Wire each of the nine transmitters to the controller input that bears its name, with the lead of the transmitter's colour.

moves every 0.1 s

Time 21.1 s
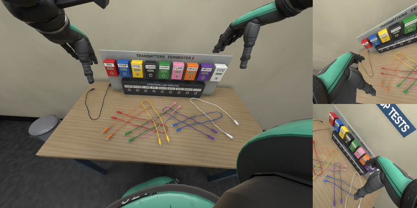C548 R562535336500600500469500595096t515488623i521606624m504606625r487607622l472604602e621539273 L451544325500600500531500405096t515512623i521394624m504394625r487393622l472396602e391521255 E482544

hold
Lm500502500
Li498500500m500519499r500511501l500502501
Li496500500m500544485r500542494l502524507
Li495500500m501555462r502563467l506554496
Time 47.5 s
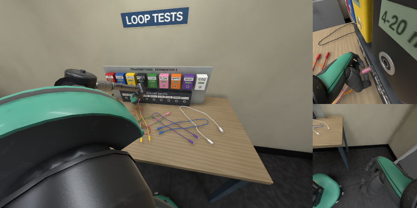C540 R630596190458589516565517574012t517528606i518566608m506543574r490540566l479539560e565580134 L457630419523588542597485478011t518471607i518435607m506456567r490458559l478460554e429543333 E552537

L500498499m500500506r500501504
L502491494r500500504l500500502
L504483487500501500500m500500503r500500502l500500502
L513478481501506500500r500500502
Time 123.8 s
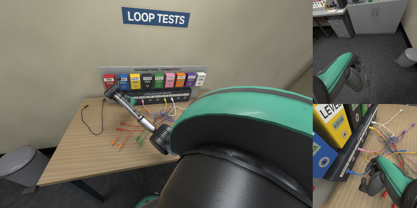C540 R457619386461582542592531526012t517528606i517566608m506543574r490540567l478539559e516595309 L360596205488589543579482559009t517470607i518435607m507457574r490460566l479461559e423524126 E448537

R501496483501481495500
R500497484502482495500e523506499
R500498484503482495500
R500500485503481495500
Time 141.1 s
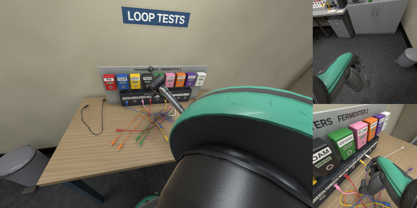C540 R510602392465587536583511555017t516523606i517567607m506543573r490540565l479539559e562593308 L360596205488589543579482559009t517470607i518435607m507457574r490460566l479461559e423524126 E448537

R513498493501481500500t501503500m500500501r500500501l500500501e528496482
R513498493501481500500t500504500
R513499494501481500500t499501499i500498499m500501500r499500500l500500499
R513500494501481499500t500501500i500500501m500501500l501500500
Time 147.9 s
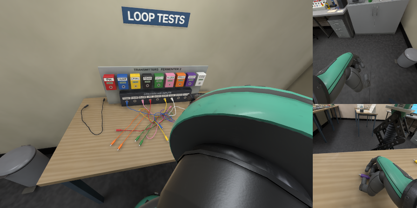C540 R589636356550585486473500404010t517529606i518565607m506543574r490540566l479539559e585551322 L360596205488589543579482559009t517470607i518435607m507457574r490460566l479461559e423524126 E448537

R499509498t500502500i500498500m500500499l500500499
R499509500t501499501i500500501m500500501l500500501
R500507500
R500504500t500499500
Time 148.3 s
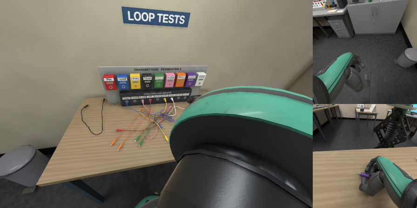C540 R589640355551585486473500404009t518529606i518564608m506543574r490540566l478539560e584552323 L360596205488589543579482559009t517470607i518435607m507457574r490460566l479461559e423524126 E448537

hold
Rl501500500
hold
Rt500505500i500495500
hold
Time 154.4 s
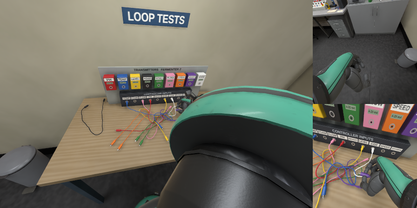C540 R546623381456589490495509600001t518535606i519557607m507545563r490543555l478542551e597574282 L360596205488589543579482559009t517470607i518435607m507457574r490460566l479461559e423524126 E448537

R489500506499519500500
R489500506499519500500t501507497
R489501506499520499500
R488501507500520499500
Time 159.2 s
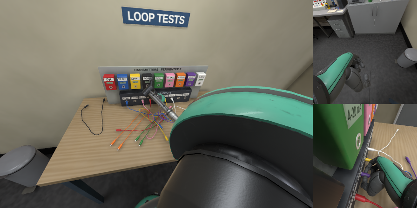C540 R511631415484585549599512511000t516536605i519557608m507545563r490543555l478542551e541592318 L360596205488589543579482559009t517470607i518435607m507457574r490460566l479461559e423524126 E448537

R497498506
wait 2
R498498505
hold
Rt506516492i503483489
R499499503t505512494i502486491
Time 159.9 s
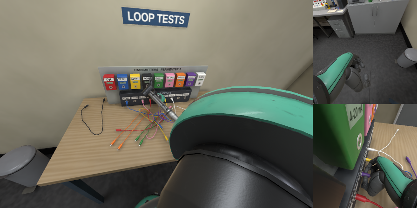C540 R511631416484585550599512511000t515536605i519557608m507545563r490543555l478542551e540592318 L360596205488589543579482559009t517470607i518435607m507457574r490460566l479461559e423524127 E448537

R500499500t506509496i502489493
R501500498t505507497i501491495
R500500497t504506498i500492496
R500500496t503505498i500493496
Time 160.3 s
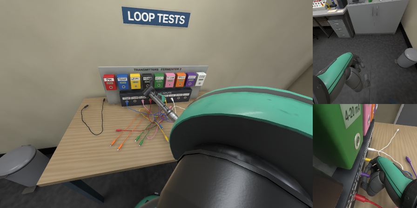C540 R512631415483585550599512512001t518535606i519557608m507545563r490543555l478542551e542592317 L360596205488589543579482559009t517470607i518435607m507457574r490460566l479461559e423524126 E448537

R501500495t501503499i500496498r500500501
R501500495i501496498m500500501l501500501
hold
Rr500500501
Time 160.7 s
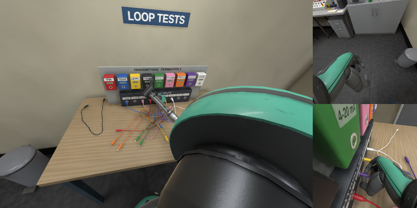C540 R512631413483585550599512512002t520534606i519557608m507545563r490543556l478542551e543593316 L360596205488589543579482559009t517470607i518435607m507457574r490460566l479461559e423524126 E448537

hold
hold
Rt499502499i500498499 L495498491500499501500
Rt500501500i500500501 L489497480500497501500t500502500i500499500
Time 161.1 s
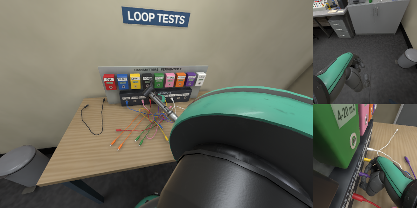C540 R512631413483585550599512512002t519534606i519557608m507545564r490543557l478542552e543593316 L359596203487589543578483560009t517470607i518435607m507457574r490460566l479461559e424523126 E448537

Rt500499500i500501500 L482501467500495502500
Rt500498500i500502500 L478507458500493504500
R500500499t500497500i500502499 L475510453499492504500
R500498499t500497501i500503499 L475511453499491504500m500500501
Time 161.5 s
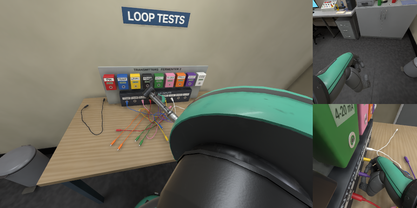C540 R512631413483585550599512512005t520532607i519559608m507545564r490543557l478542552e543593316 L351598188480589541574486566012t517472607i518434608m507457574r490460566l479461559e428516125 E448537

R501490493500499501500t499495501i499506500m500499504r500498502l500499501 L475513453499492504500
R500480487499497501500t498498500i499505500m500500506r500498504l501498505 L475513453499492504500
R497471479497492502500m500500506r500497504l500499504 L475513453499492504500
R493467474496487502500t499501499m500500506r500499506l500499502e522501493 L475514454499492504500
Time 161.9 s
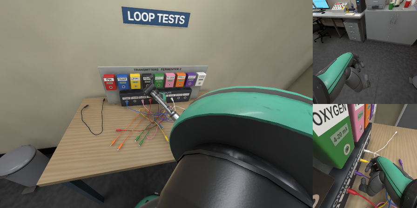C540 R511622406478586546597515519011t518529607i518564608m507544570r490540561l479540556e547594314 L339604165469588537565491575012t517472607i518434608m507457574r490460566l479461559e429516124 E448537

R490470473496483502500m500499505l500500502 L475515454498492503500
R488475475496481501500 L475514454498492503500
R486479478497481501500r500500502 L475514455498492503500
R486481479497481500500l500500502 L475514455499492504500
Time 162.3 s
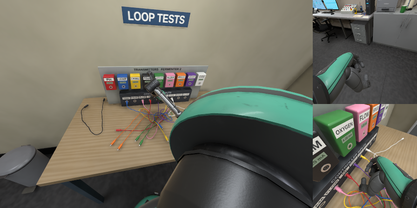C540 R505612396465587535589518543010t518529606i518565608m507543574r490540565l479540557e555594311 L328611146462587531557495582012t517472607i518434608m507457574r490460566l479461559e426520125 E448537

R487482478497481500500 L475515455499492504500
R487483478498481500500 L476515455498493503500
R487484478499482500500l500499501e513496497 L478513460498494502500
R487485478499482500500 L482510467499496502500
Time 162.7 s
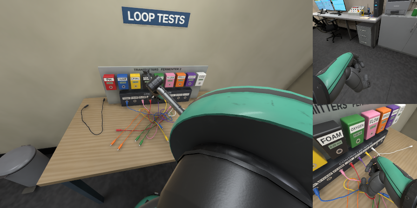C540 R500605386458588522574519564010t518529606i518565608m507543574r490540566l478539559e560593309 L318617128456586526549499587012t517472607i518434608m507457574r490460566l479461559e422528126 E448537

R487486478499481499500 L486507476
R487487478500481499500 L490506482
R488487478500481499500 L494503491
R489488478500482499500
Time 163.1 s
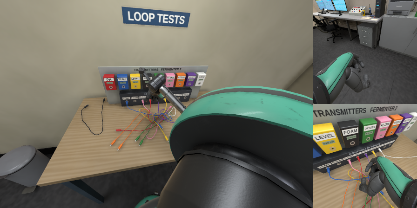C540 R495600378455589511557519580010t518529606i518565608m507543574r490540566l478539559e564592308 L314619122455586526549499587012t517472607i518434608m507457574r490460566l479461559e420533128 E448537

R490490481500484499500
R492492484500487499500 L500499500500499500500
R495495489500491499500
R497497493501495500500
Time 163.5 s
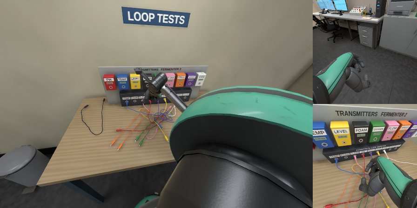C540 R491596370455589503540517590010t518529606i518565608m507543574r490540566l478539559e566592307 L314619122455586525548499588012t517472607i518434608m507457574r490460566l479461559e420533128 E448537

R498499497500497500500 L500499500
R499499499500499500500
hold
hold
hold
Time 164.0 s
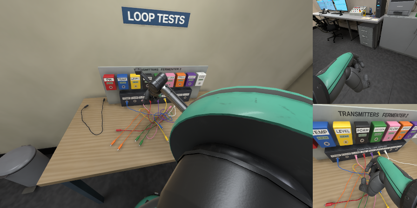C540 R491596370455589502539517590010t518529606i518565608m507543574r490540566l478539559e566592307 L314619122455586525548499588012t517472607i518434608m507457574r490460566l479461559e420533128 E448537

B500500496
B500500490
B500500481
B500500474
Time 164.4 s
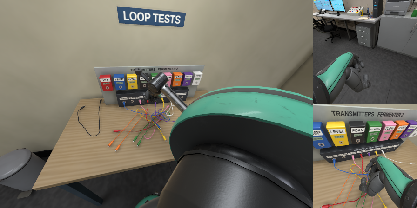C540 R491596370455589502539517590010t518529606i518565608m507543574r490540566l478539559e565592308 L314619122455586525548499588012t517472607i518434608m507457574r490460566l479461559e421533127 E448537

B500500466
B500500460
B500500452
B500500446
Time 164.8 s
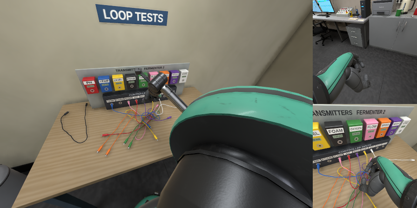C540 R491596370455589502539517590010t518529606i518565608m507543574r490540566l478539559e564592308 L314619122455586525548499588012t517472607i518434608m507457574r490460566l479461559e422533126 E448537

B500500440
B500500435
B500500429
B500500425
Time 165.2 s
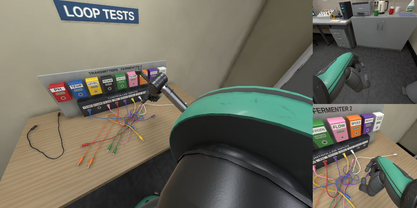C540 R491596370455589502539517590010t518529606i518565608m507543574r490540566l478539559e564592309 L314619122455586525548499588012t517472607i518434608m507457574r490460566l479461559e423533125 E448537

B500500422
B501499419
B501499416
B500500414
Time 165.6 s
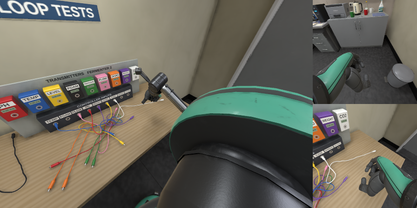C540 R491596370455589502539517590010t518529606i518565608m507543574r490540566l478539559e563592309 L314619122455586525548499588012t517472607i518434608m507457574r490460566l479461559e423533125 E448537

B500500413
B500500413
B500500414
B500500415
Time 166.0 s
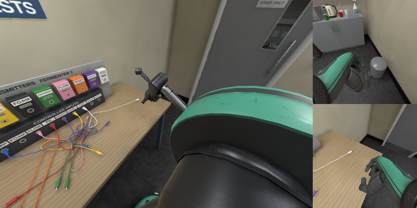C540 R491596370455589502539517590010t518529606i518565608m507543574r490540566l478539559e563592309 L314619122455586525548499588012t517472607i518434608m507457574r490460566l479461559e423533125 E448537

B500500417
B500500419
B500500422
B500500426
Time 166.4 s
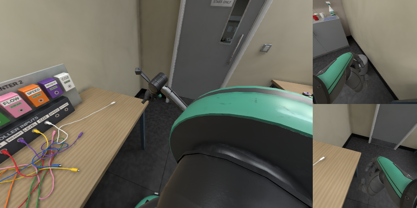C540 R491596370455589502539517590010t518529606i518565608m507543574r490540566l478539559e564592309 L314619122455586525548499588012t517472607i518434608m507457574r490460566l479461559e423533125 E448537

B500499431
B500499437
B500500442
B500500448
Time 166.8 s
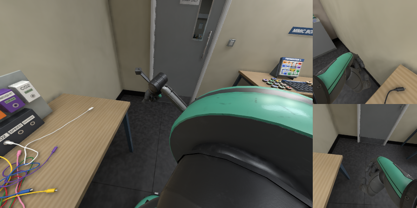C540 R491596370455589502539517590010t518529606i518565608m507543574r490540566l478539559e564592308 L314618122455586525548499588012t517472607i518434608m507457574r490460566l479461559e422533126 E448537

B500500454
B500500461
B500500469
B501500476
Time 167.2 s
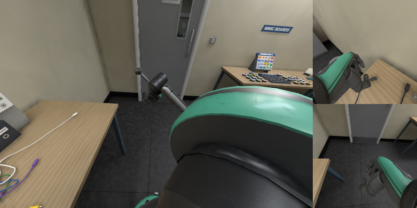C540 R491596370455589502539517590010t518529606i518565608m507543574r490540566l478539559e565592308 L314619122455586525548499588012t517472607i518434608m507457574r490460566l479461559e421533127 E448537

B500500484
B500500491
hold
hold
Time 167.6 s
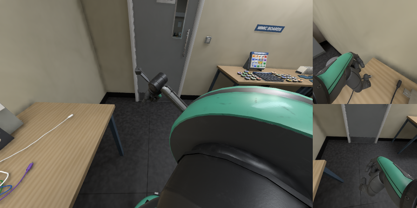C540 R491596370455589502539517590010t518529606i518565608m507543574r490540566l478539559e566592307 L314619122455586525548499588012t517472607i518434608m507457574r490460566l479461559e420533128 E448537

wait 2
E502500
E516500
E541500
E573500
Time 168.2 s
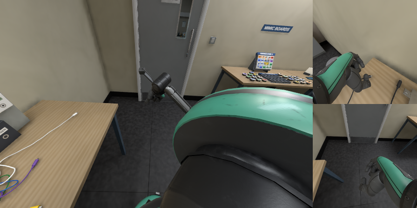C540 R499596370455589505544517588010t518529606i518565608m507543574r490540566l478539559e570592304 L309618132457586528553499585012t517472607i518434608m507457574r490460566l479461559e415533132 E452537

E604500
E631500
E650500
E660500
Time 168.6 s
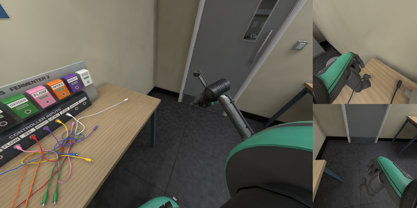C541 R566595354463589525580517557010t518529606i518565608m507543574r490540566l478539559e598591262 L287618234475586545587499550012t517472607i518434608m507457574r490460566l479461559e380533184 E480537

E661500
E652500
E634500
E608500
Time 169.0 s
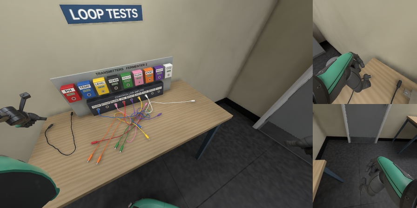C541 R630595289486589543598517497010t518529606i518565608m507543574r490540566l478539559e599591196 L335618363507586551599499487012t517472607i518434608m507457574r490460566l479461559e379533266 E517537

E575500
hold
hold
hold
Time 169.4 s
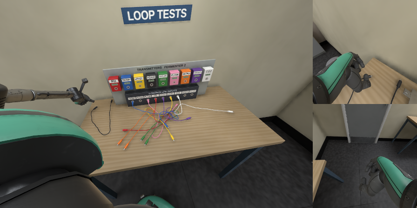C541 R641596255497589545595517472010t518529606i518565608m507543574r490540566l478539559e588591173 L373618400520586548593499463012t517472607i518434608m507457574r490460566l479461559e392533296 E532537

hold
hold
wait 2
L499506498
L499514497500501501500
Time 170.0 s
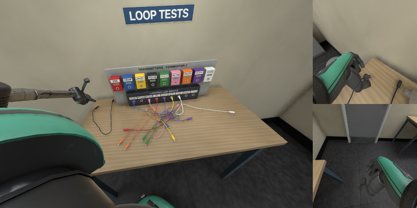C541 R642596253497589545594517471010t518529606i518565608m507543574r490540566l478539559e588591172 L375619401520586547592499462012t517472607i518434608m507457574r490460566l479461559e393533297 E532537

L501525500
L503532503
L503530503
L501522502
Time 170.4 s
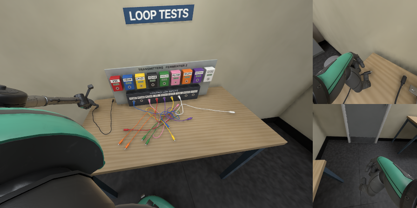C541 R642596253497589545594517471010t518529606i518565608m507543574r490540566l478539559e588591172 L376631401520586547592500461012t517472607i518434608m507457574r490460566l479461559e395541300 E532537

L500511501
hold
hold
hold
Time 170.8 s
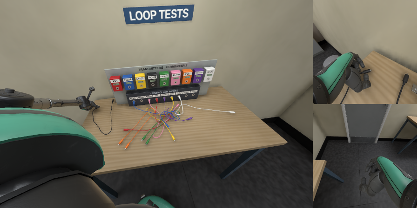C541 R642596253497589545594517471010t518529606i518565608m507543574r490540566l478539559e588591172 L376633402520586547592500461012t517472607i518434608m507457574r490460566l479461559e396544301 E532537

hold
hold
L498503503500502500500t500498499i500501499
L496506506500503500500t500496499i500504499m500500498r500500499l500499499
L496509506500503500500t500499500i500501500m500499500r499500500l500499500
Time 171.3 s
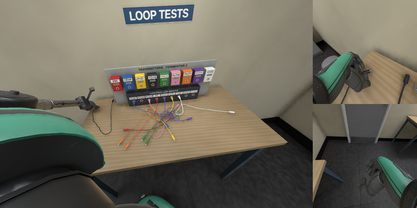C541 R642596253497589545594517471010t518529606i518565608m507543574r490540566l478539559e588591172 L375635403521586547591500459009t517471606i518435607m507457574r490460566l479461559e397546301 E532537

L497511504500502500500t500497499i500503499m500500499r500500499l500500499
L499512501t500501501i500499501m500500501r500500501l500500501
L500511500
L500508500
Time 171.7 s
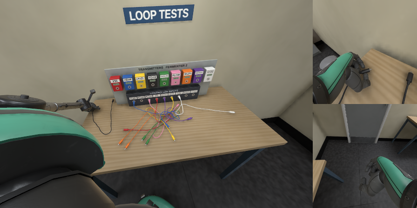C541 R642596253497589545594517471010t518529606i518565608m507543574r490540566l478539559e588591172 L374640404522586546590500457009t517470607i518436608m507457574r490460566l478461560e399551302 E532537

L500505500t500501500
L500503500
hold
L500502500
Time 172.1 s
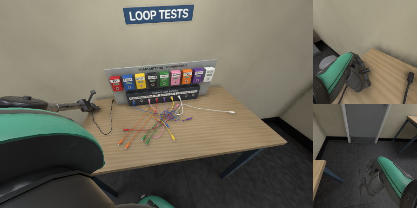C541 R642596254497589545594517471010t518529606i518565608m507543574r490540566l478539559e588591172 L374640404522586546590500457009t518470606i518436608m507457574r490460566l478461560e399552303 E532537

Lt500497500i500503500
Lt500495500i500505500
hold
Li500505500
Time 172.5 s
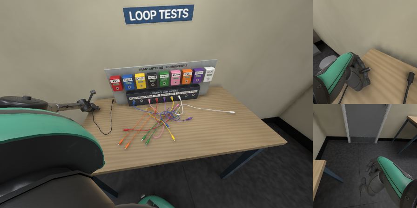C541 R642596254497589545594517471010t518529606i518565608m507543574r490540566l478539559e588591172 L374640404522586546590500457003t518466606i518440607m507457574r490460566l478461560e399552303 E532537

Li500505500
Lt499503500i500502500
Lt500497497i501505497m500500499r500500499l501500499
Lt501489494i502510494m500500497r500500497l501500497
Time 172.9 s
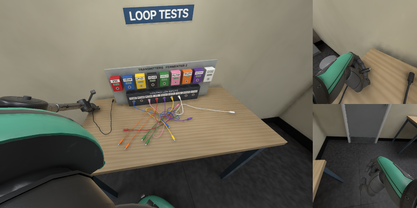C541 R642596253497589545594517471010t518529606i518565608m507543574r490540566l478539559e588591172 L374641404522586546590500457002t518467605i519443607m507457573r490459566l479461559e400552303 E532537

Lt502483491i503514491m500500497
Lt502485492i503512492m500500497r500500497l501500497
Lt502484492i503515492m500500497r500500497l500500498
Lm500500497r500500497l500500498
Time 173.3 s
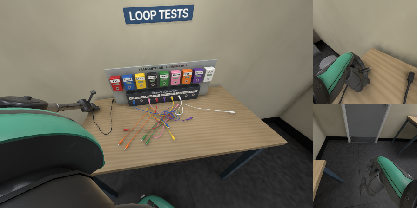C541 R642596254497589545594517471010t518529606i518565608m507543574r490540566l478539559e588591172 L374641404522586546590500457000t518465605i519443607m507457569r490460562l479461556e400552303 E532537

Lm500500497r500500497l500500498
L500500500t502484491i503515491m500500497r500500497l500499498
L502491499
L505479498m500500497r500499497l500499498
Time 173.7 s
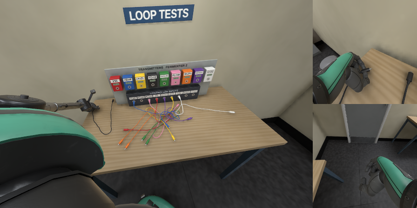C541 R642596253497589545594517471010t518529606i518565608m507543574r490540566l478539559e588591172 L375638404522586546590500457000t518465606i519444607m507457566r490460559l479460553e399550302 E532537

L513466495499498500500t501488494i502511493m500500497l500499498
L522460490498495499500t501492497i501507496l500499498
L532461487498493499500m500499498r499499499
L538466486498492498500t501491495i501509495l500499499
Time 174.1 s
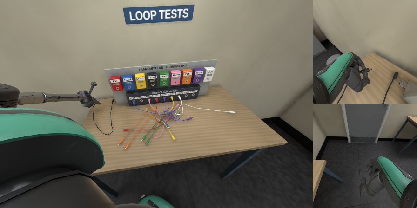C541 R642596254497589545594517471010t518529606i518565608m507543574r490540566l478539559e588591172 L385623400519587546594499465000t518465606i519444607m507456563r490458556l478459551e394536298 E532537

L544473487497491498500t502489494i502510494m500499499r499498499
L546478487497490498500t502487493i503512493
L549483488497490497500t502485492i503513492
L551487488497490497500t502484490i503515490
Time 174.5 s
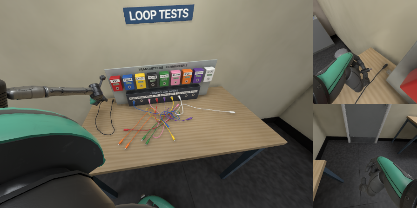C541 R642596253497589545594517471010t518529606i518565608m507543574r490540566l478539559e588591172 L404614394515588546598495478000t518465606i519444607m507455562r490457556l478458551e393532297 E532537

L553492490497490498500
L553496492498489498500t503482490i504516490
L553500494498490497500
L553503494498490497500
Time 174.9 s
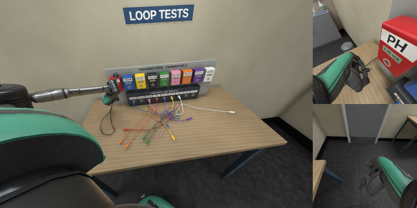C541 R642596253497589545594517471010t518529606i518565608m507543574r490540566l478539559e588591172 L423613391511588545599492492000t518465606i518443608m507455562r490457556l478458551e397541302 E532537

L552506496498490498500t502484492i503515491
L552508499498491498500t502487493i503513492e531535522
L551512501498491498500t502488494i503512493e536532522
L551515503498491498500t502492497i502508496m500499500
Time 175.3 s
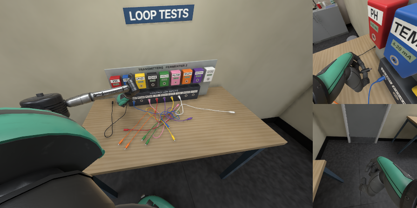C541 R642596253497589545594517471010t518529606i518565608m507543574r490540566l478539559e588591172 L447617391507590544599489508000t518465606i518443608m507455562r490457556l478458551e409555311 E532537

L549519506499492498500
L546520510499493498500t501492496
L537520513t501491495i501509495
L527519514
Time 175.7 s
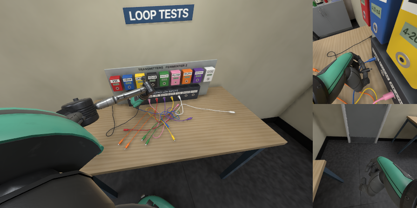C541 R642596253497589545594517471010t518529606i518565608m507543574r490540566l478539559e588591172 L464625395505590543598487516001t518465606i519443608m507454562r490457556l478458551e428566318 E532537

L516516514t502489495i502511494
L508512513t502487494i502512493
L502506508t502486492i501514491
hold
